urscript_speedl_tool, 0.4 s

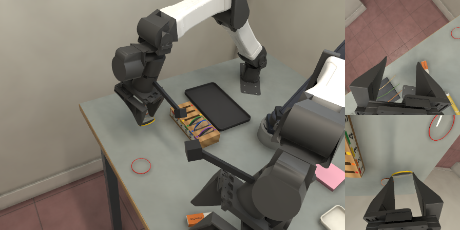R -37 561 614, -26 96 10, -57 -8 -82, 49. L 65 464 267, -52 85 -10, 23 25 94, 75. Camera 621, 4 66 75, 100 -6 0

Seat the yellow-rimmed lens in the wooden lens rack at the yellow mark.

speedl(in_tool([0.056, -0.095, -0.062, -0.01, 0.65, 0.31]), a=5) # right
rq_move(100) # right
speedl(in_tool([0.000, 0.000, 0.000, 0.00, 0.00, 0.00]), a=5) # left
rq_move(0) # left
